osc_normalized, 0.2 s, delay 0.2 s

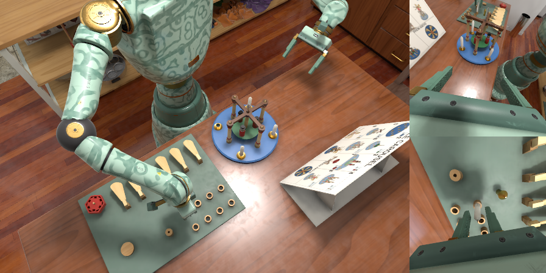R 471 -416 826, -1 0 -100, -96 27 1, 34. L 454 255 945, -6 -77 -63, -100 9 0, 110. Base. Camera 716 -517 1765, -35 33 -88, 75 66 -5

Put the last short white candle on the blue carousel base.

[0.000, 0.000, 0.000, 0.000, 0.000, 0.000, 0.39, 0.000, 0.000, 0.000, 0.000, 0.000, 0.000, -1.00, 0.000, 0.000, 0.000]
